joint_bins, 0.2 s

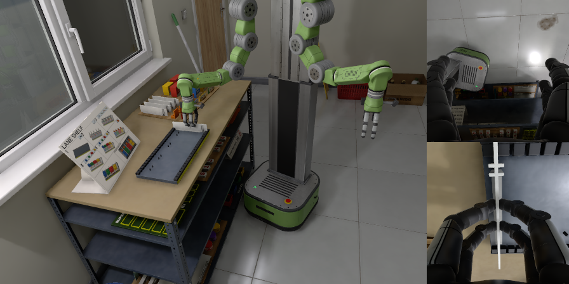R joints 18 -3 25 79 135 127 98, 461 -319 65, 1 0 -100, 94 33 1, 0, tips 18 -7 146, 18 7 146, -18 7 146, -18 -7 146. L joints 68 -26 64 74 121 147 -112, 212 528 167, 0 0 -100, 97 26 0, 126, tips 18 74 147, 18 -74 147, -18 -74 147, -18 74 147. Torso joints 831. Base. Camera 1516 787 957, -61 -56 -56, -62 78 -10

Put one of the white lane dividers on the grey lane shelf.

128 128 129 128 127 129 127 0 128 116 134 128 145 138 128 145 138 128 111 138 128 128 128 128 128 128 128 255 128 128 128 128 128 128 128 128 128 128 128 128 128 128 128 128
